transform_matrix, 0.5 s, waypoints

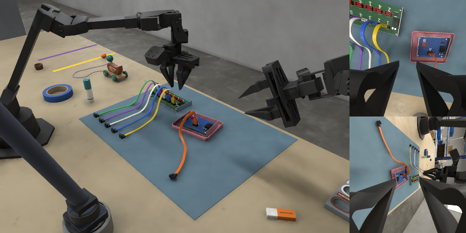R 412 -130 979, -11 85 -51, 1 52 86, 40. L 447 135 937, -4 0 -100, 6 -100 0, 30. Camera -178 -422 1350, 63 57 -53, 66 -75 -3
right matrix: -0.994 0.011 -0.107 0.412 -0.085 0.515 0.853 -0.130 0.065 0.857 -0.511 0.979; gripper: 0.040
left matrix: 0.997 0.056 -0.043 0.447 0.056 -0.998 -0.003 0.135 -0.043 0.000 -0.999 0.937; gripper: 0.030

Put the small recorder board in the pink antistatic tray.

done
